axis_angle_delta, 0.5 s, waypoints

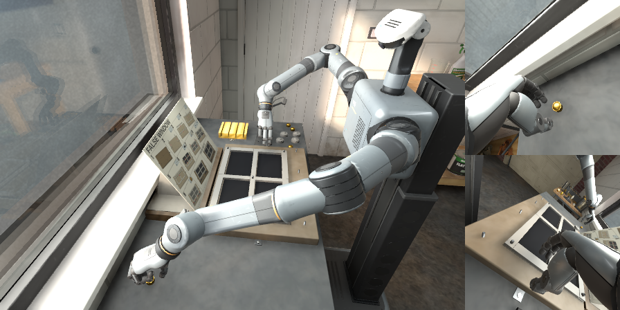R 426 -233 56, 1 2 -100, -2 100 2, 54, tips 16 12 124, 27 82 124, 6 82 125, -13 40 67. L 720 474 26, 2 0 -100, -97 -26 -2, 33, tips 17 -22 123, 26 -72 125, 6 -71 125, -13 -40 67. Base. Camera 437 861 718, 12 -81 -57, -99 -13 -1

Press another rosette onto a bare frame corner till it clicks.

right position: -5.4 -13.4 -2.5; rotation: -0.01 0.02 1.00 13.2; gripper: 5.4; thumb: 0.0 0.0 0.0; index: 0.0 -0.1 0.0; ring: 0.0 0.0 0.0
left position: 0.0 0.0 0.0; thumb: 0.0 0.0 0.0; index: 0.0 0.1 0.0; middle: 0.0 -0.1 0.0; ring: 0.0 0.0 0.1
base: 0.0 0.0 0.0
